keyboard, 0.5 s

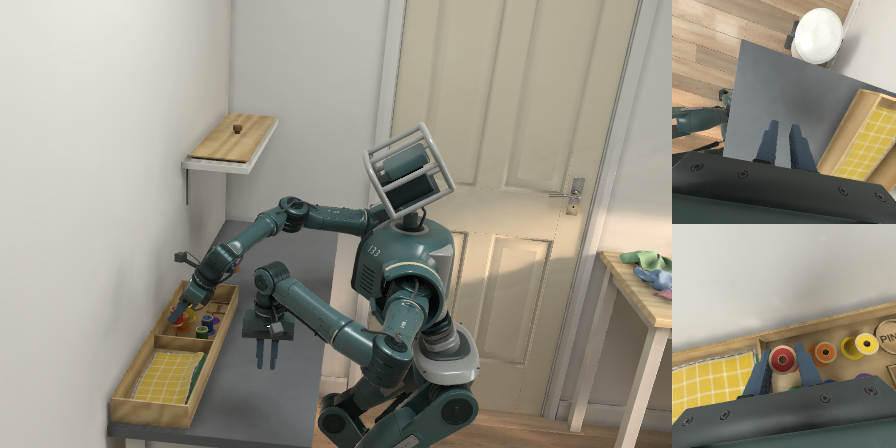R -344 886 1534, -57 82 3, 6 0 100, 31. L -83 838 1268, 0 100 -1, -100 0 -3, 17. Base. Camera 1752, 3 36 93, 100 -9 0

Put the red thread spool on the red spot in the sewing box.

R> f16 s1 x31
